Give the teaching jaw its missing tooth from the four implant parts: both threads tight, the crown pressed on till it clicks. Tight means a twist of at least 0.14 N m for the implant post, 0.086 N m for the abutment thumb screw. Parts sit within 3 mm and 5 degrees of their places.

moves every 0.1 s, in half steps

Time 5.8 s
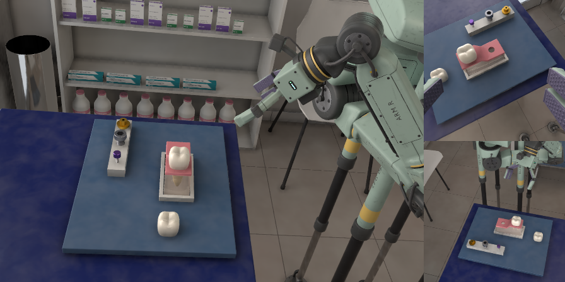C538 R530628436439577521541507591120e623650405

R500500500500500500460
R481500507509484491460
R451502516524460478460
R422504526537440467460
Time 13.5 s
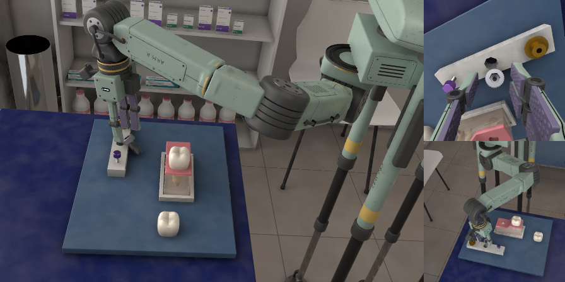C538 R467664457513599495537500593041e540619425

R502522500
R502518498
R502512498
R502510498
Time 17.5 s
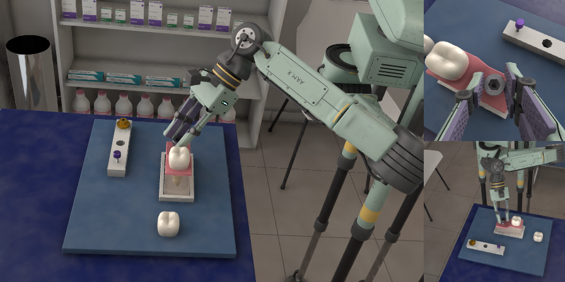C538 R498658445448580471452500588026e595626404

R500514500
R500508500
hold
hold
R500502500500500500510
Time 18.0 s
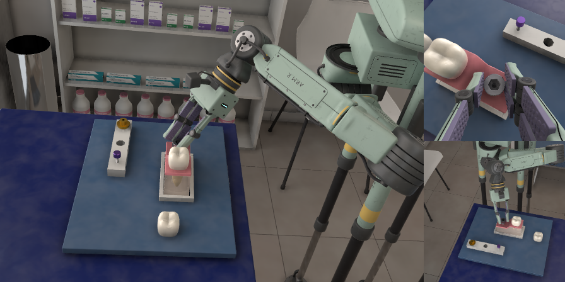C538 R498658445448580471452500588026e595627403

hold
R500500500
R500498500502498500500
R500496500516482499500
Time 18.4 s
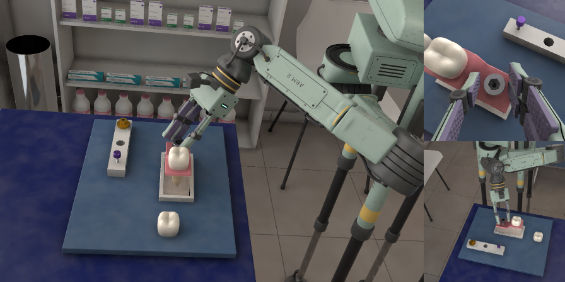C538 R498659445448580471451500587036e596627403

R500496498530464496500
R502494498543444493500
R502494498551428492500
R500494498551416488500
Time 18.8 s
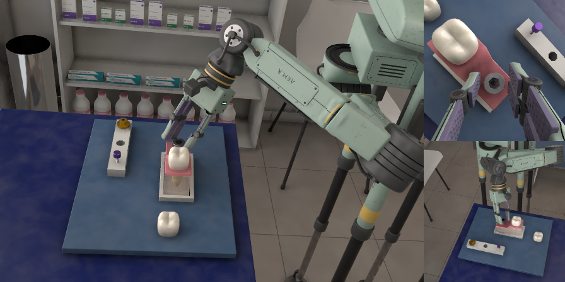C538 R498657445460589478423481560036e591626404

R500496498549410484500
R500498500544408481500
R498500502540404479500
R498502502532410478500
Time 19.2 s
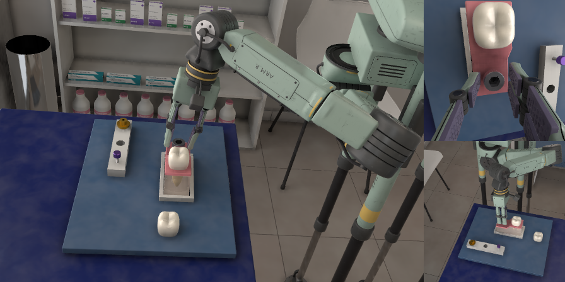C538 R498657445484598491402483492036e583620406

R496504502524422478496
R498504500515440483500
R498502500507460488500
R500500500502480494500
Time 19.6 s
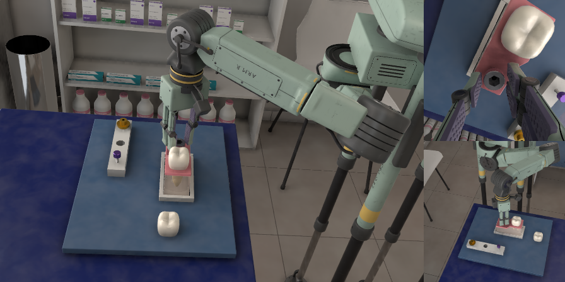C538 R498658445499600499414499448032e579615409

hold
hold
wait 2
R500500500500500500467
hold
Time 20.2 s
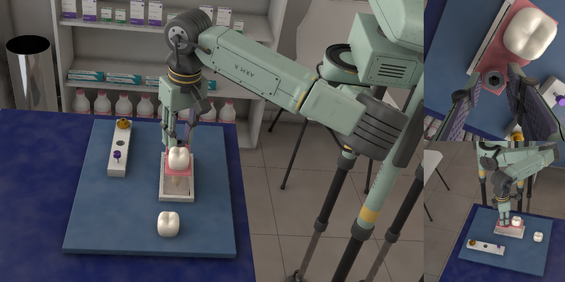C538 R498658445500600499416499446032e579615409

hold
hold
hold
hold
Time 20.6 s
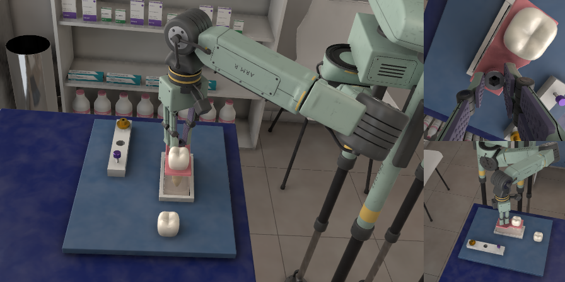C538 R498658445500600499416500446024e579615409

hold
hold
hold
R500502500e496510496
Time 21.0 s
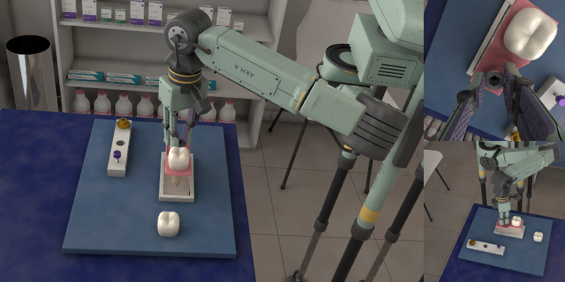C538 R498658445500600499416500446023e579615409

R500504500e496510496
Re498506498
hold
hold
hold
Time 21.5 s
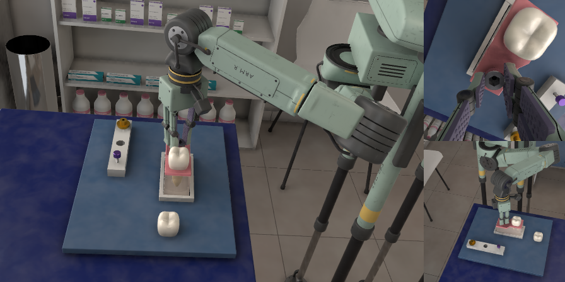C538 R498658445500600499416499446023e578616409

R500504500500548500500
R500504500500596498500
R500504500500616498500e490522493
R500504500500616500500e496514496
